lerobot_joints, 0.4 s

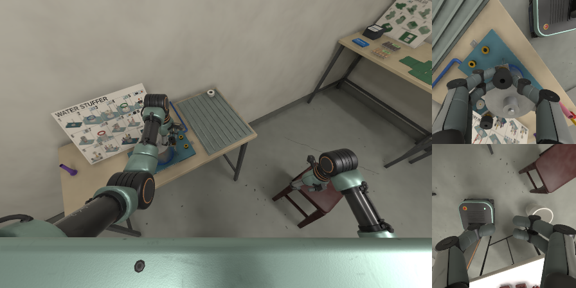R joints -13 32 116 31 -98 99, 351 -347 970, 1 1 -100, 7 -100 0, 26, tips 0 -22 130, 12 21 131, -12 21 131. L joints 32 -3 64 -2 -96 -14, 585 212 967, 0 0 -100, -96 27 0, 23, tips 0 20 145, 12 -22 146, -12 -20 146. Torso joints 906. Base. Head 0 57. Camera 123 -1 1654, 54 0 -84, 0 -100 0
{"right_j1.pos": -13.5, "right_j2.pos": 31.5, "right_j3.pos": 115.8, "right_j4.pos": 31.1, "right_j5.pos": -98.1, "right_j6.pos": 99.2, "right_grip.pos": 21, "right_thumb_x.pos": 0.0, "right_thumb_y.pos": -22.1, "right_thumb_z.pos": 129.6, "right_index_x.pos": 11.5, "right_index_y.pos": 21.0, "right_index_z.pos": 130.9, "right_middle_x.pos": -11.5, "right_middle_y.pos": 21.0, "right_middle_z.pos": 131.0, "left_j1.pos": 32.1, "left_j2.pos": -2.8, "left_j3.pos": 63.6, "left_j4.pos": -2.2, "left_j5.pos": -95.6, "left_j6.pos": -14.1, "left_grip.pos": 19, "left_thumb_x.pos": 0.0, "left_thumb_y.pos": 19.7, "left_thumb_z.pos": 144.7, "left_index_x.pos": 11.5, "left_index_y.pos": -21.9, "left_index_z.pos": 146.0, "left_middle_x.pos": -11.5, "left_middle_y.pos": -19.9, "left_middle_z.pos": 146.1, "t1.pos": 906.1, "forward.pos": 0.0, "left.pos": 0.0, "turn_left.pos": 0.0, "pan.pos": 0.0, "tilt.pos": 57.4}

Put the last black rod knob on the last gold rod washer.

{"right_j1.pos": -13.4, "right_j2.pos": 31.5, "right_j3.pos": 115.8, "right_j4.pos": 31.0, "right_j5.pos": -98.2, "right_j6.pos": 99.1, "right_grip.pos": 21, "right_thumb_x.pos": 0.0, "right_thumb_y.pos": -22.7, "right_thumb_z.pos": 130.3, "right_index_x.pos": 11.5, "right_index_y.pos": 21.1, "right_index_z.pos": 130.8, "right_middle_x.pos": -11.5, "right_middle_y.pos": 21.2, "right_middle_z.pos": 131.1, "left_j1.pos": 32.1, "left_j2.pos": -2.8, "left_j3.pos": 61.9, "left_j4.pos": -2.1, "left_j5.pos": -93.9, "left_j6.pos": -14.1, "left_grip.pos": 7, "left_thumb_x.pos": 0.0, "left_thumb_y.pos": 5.3, "left_thumb_z.pos": 139.3, "left_index_x.pos": 11.5, "left_index_y.pos": -10.1, "left_index_z.pos": 142.1, "left_middle_x.pos": -11.5, "left_middle_y.pos": -8.6, "left_middle_z.pos": 142.5, "t1.pos": 906.1, "forward.pos": 0.0, "left.pos": 0.0, "turn_left.pos": 0.0, "pan.pos": 0.0, "tilt.pos": 57.4}
